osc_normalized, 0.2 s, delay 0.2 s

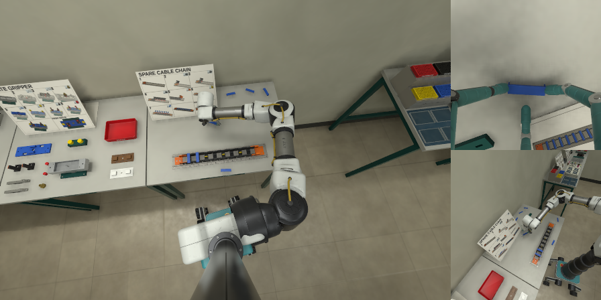R 648 -122 17, 17 -12 -98, 90 43 11, 47, tips 0 -37 199, 30 23 199, -13 8 195. Base. Camera 35 -22 1095, 34 -10 -93, -28 -96 0

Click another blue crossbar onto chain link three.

[-0.172, 0.065, 0.208, -0.001, -0.001, -0.300, 0.64, 0.000, 0.000, 0.000, 0.000, 0.000, 0.000, 0.000, 0.000, 0.000, 0.000, 0.000, 0.000]
